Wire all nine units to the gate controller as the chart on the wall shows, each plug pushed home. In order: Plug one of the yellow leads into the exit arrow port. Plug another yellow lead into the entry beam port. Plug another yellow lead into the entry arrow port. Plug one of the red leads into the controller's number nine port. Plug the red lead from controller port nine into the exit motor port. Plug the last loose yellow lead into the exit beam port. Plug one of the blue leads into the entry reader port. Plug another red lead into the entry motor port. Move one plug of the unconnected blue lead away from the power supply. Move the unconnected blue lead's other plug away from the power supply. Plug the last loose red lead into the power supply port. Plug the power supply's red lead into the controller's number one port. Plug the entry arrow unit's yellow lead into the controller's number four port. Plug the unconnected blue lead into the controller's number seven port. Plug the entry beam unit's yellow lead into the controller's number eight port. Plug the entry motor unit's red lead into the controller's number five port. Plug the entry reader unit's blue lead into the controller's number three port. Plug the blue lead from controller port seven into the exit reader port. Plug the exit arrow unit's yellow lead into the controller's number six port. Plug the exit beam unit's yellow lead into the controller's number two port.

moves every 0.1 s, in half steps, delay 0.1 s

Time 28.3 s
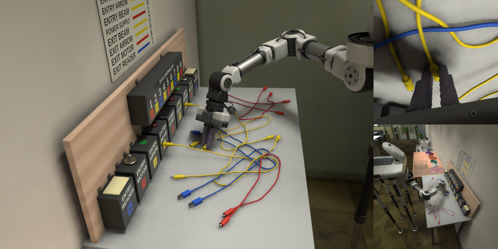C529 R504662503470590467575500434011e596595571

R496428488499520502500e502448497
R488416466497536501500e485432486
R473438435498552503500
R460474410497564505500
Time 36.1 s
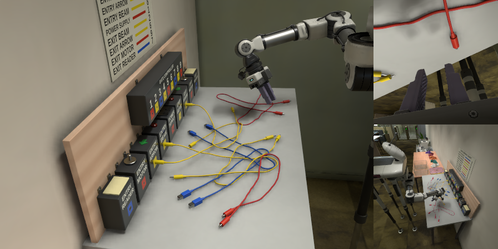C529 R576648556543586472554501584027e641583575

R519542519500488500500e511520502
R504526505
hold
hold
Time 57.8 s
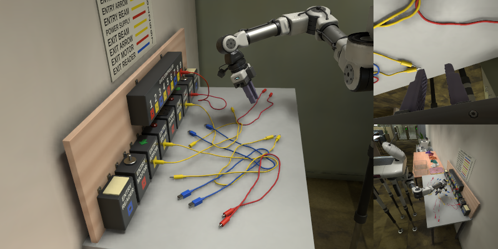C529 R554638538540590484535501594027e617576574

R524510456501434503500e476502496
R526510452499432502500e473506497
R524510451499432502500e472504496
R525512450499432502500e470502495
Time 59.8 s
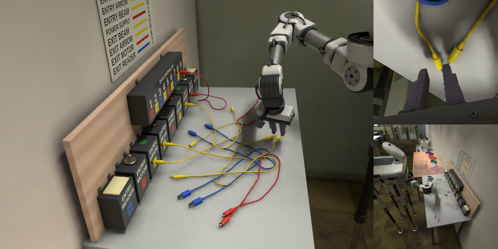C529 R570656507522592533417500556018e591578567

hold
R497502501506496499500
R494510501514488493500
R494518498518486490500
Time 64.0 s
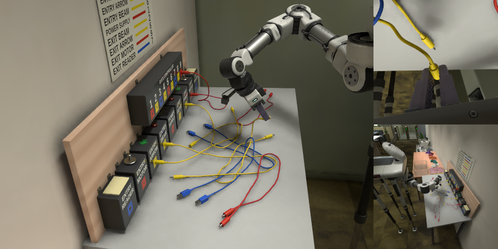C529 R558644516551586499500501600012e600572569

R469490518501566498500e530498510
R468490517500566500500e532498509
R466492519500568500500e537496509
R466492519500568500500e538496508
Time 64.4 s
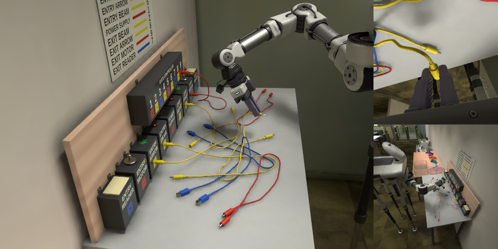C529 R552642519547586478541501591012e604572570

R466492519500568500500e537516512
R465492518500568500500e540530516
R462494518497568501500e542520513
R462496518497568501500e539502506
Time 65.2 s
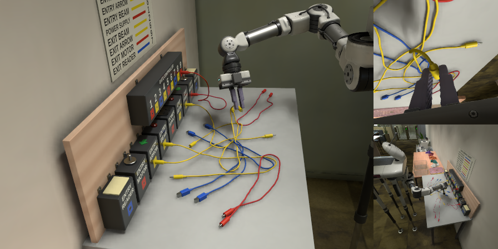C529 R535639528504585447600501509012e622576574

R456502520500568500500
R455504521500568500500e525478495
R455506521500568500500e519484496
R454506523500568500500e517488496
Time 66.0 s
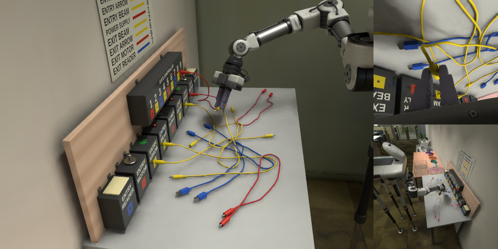C529 R517641537457584466562500422012e627570573

R451516521502570501500e471492498
R449518520502570501500e458502499
R446522520499568502500e447520501
R442524524499568502500e436520499
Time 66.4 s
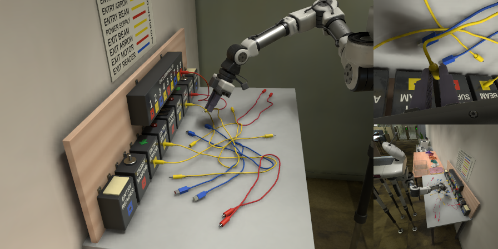C529 R506645541446583490518500402012e619572572

R438526526502560501500
R435526523502548501500
R445524519502528501500
R458518513
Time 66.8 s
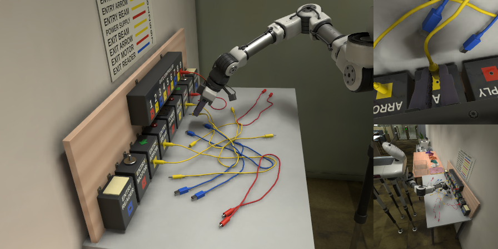C529 R493650545445583511480499402012e604576571

R478510508500502500500
R492502502
Re495494497
hold
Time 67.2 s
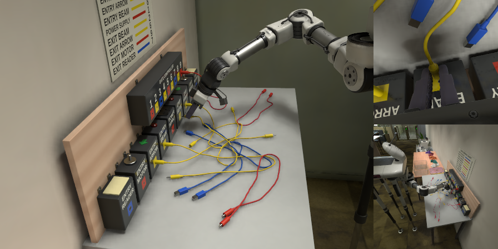C529 R489652547446583512478499402012e602577571

hold
hold
R497498501
R494498501502502501500
R492500502
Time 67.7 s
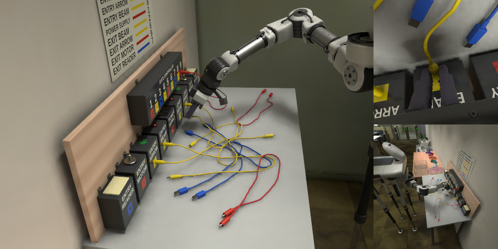C529 R489652547446583512478499403012e601577570

R489500502
R489500502
R492500502
R492500502
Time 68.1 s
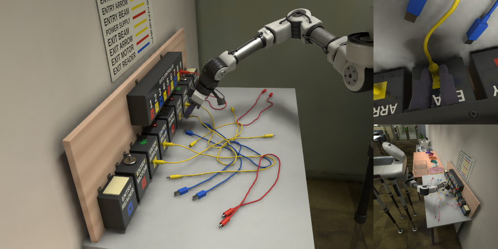C529 R487652547446583513477500403012e600577570

R489500502
R486500503
R485500505501500503500
R486500503
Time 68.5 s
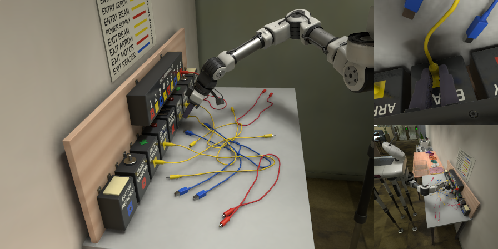C529 R485652548446583513477500403012e598578570

R482500505501498506500
R480500506
R478498505
R478498505501500506500
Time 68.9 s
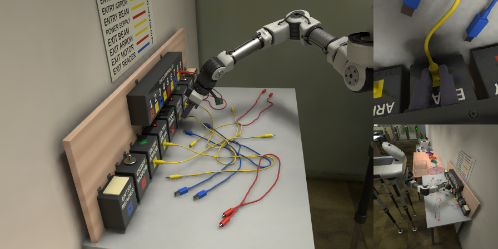C529 R484652548445583512478500403012e598578570

R478498505
R477498506502498508500
hold
hold
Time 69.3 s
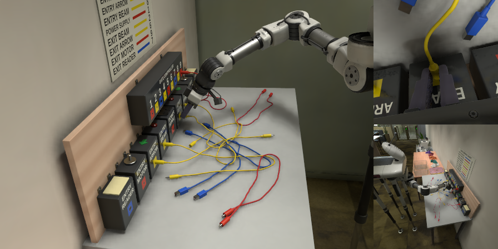C529 R484652548446583512477500403011e597579570

R491498503501500503500e497496498
R502500501500500500516e501490498
R504500500
hold
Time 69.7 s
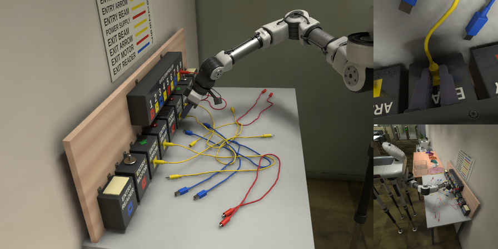C529 R484652548446583512478499403011e598578569

R503500499500500500500
hold
hold
R503498499
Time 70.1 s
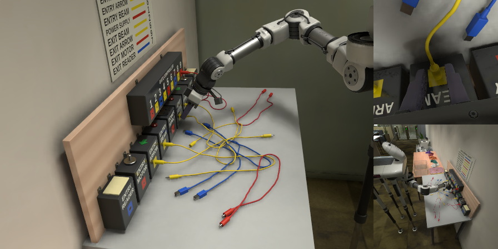C529 R484652548446583512478499403027e598577570

R517486496
R531470492
R554450487500498500500
R570434481500494500500e575480513
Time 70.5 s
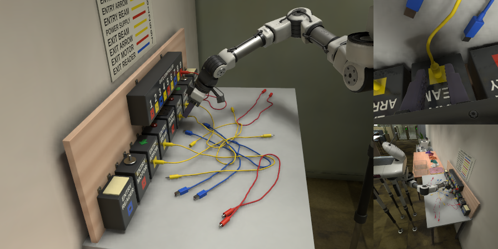C529 R489648547446583512478500402027e604573570

R581424474500488500500e588480511
R582424462498482499500e586492510
R566434435498478499500e555502507
R544454407500478500500e518500502
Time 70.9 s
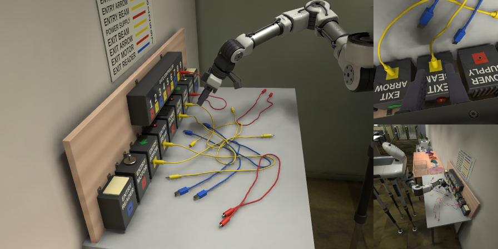C529 R506632540445583507487500401027e620571573

R512482386500476500500e470494495
R486504377500474500500e433496490
R471518374498472499500e412504486
R468524377500472500500e403510480
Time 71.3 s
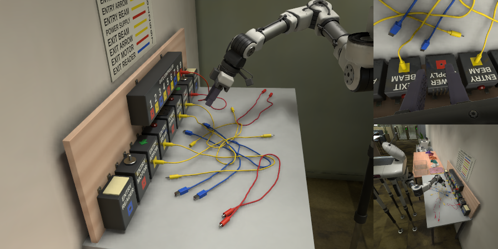C529 R507629516444583497505500400027e609571571

R468524377500472500500e402512475
R467524378500472500500e401514469
R467524378500472500500e401516462
R467524378499474502500e404520457
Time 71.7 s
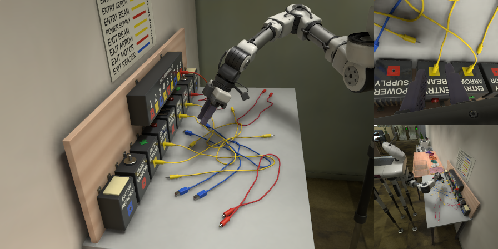C529 R501634494446583488522500403027e594572566

R467524378499474502500e405520448
R468524380500476500500e408520443
R467528381500478500500e409522434
R469536385500480500500e416528431
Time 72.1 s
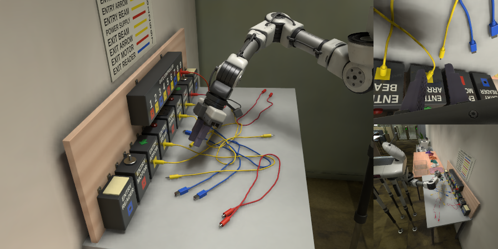C529 R493640465450583477542500409027e568578552

R474548400500484500500e429534437
R480558420499486502500e444542447
R488556452e465536466
R494546480
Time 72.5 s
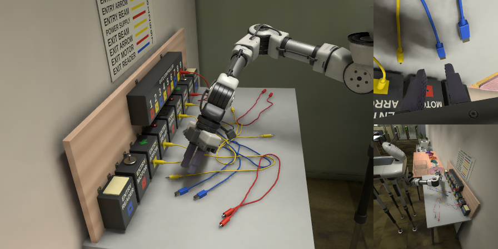C529 R488650446452583471552500415027e556585541

R499526494500500500500
hold
hold
hold
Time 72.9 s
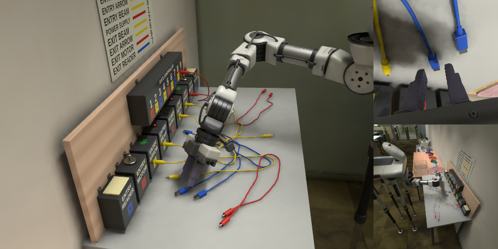C529 R487655444452583471552500415027e555587540

hold
R494514498501500498500
R489528495500500496500
R489534495
R491528496501500498500
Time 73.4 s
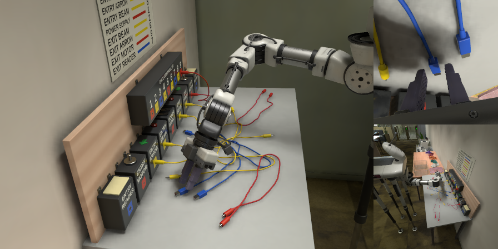C529 R486659443454584471552499415027e554590538

R495516497
hold
hold
R500500500500500500472
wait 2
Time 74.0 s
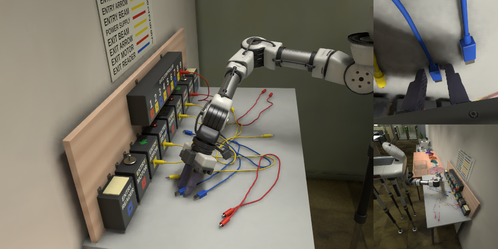C529 R485661443454584472552500415027e553591537

hold
hold
hold
hold
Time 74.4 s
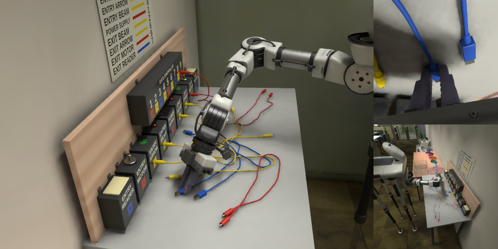C529 R485661443454584472552500415013e553591537

hold
R503480502e503482502
R504456500500504500500e505470503
R498432484500518500500e493458481
R491426459500534500500e474456448
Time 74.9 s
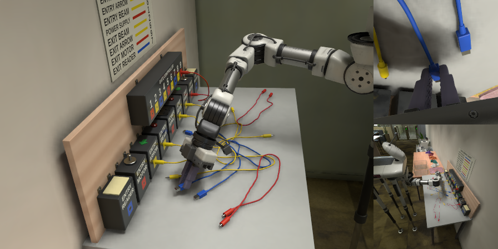C529 R485654442453584474548499412013e553586537

R478448427500550500500e452466405
R465478403500560500500e439484366
R448500395500564500500e439504339
R438510405500564500500e453518334
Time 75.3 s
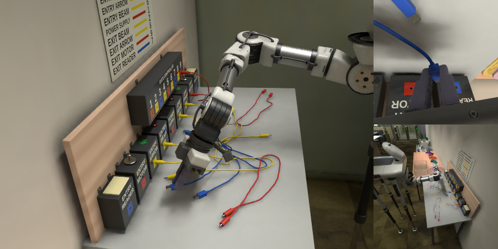C529 R478647424448585494510499401013e542582511

R424518430500556500500
R417524459502542501500
R426520486501524503500
R447514501
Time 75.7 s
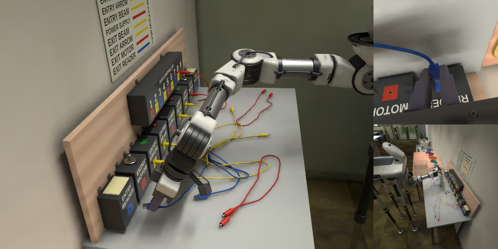C529 R463651414449585510478499402013e537589486

R472508506
R489504502
R497500501500500500500
hold
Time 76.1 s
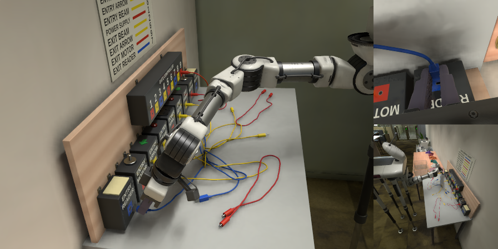C529 R459652415448585510478498402013e537591485

hold
R500500500
hold
hold
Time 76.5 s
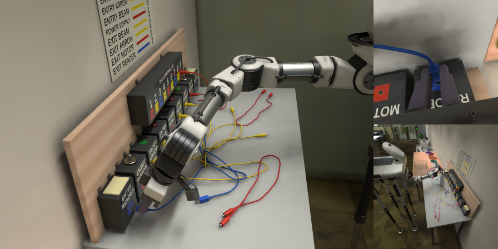C529 R459652415448585510478498402013e537591485

hold
hold
hold
hold
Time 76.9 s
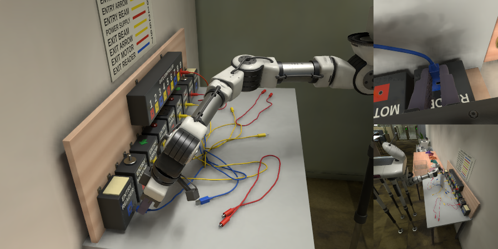C529 R459652415448585510478498402013e537591485

hold
hold
hold
hold
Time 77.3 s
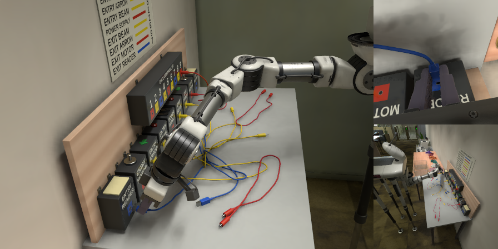C529 R459652415448585510478498402013e537591485

hold
R497500501
R493500500
R490502501
R490502501
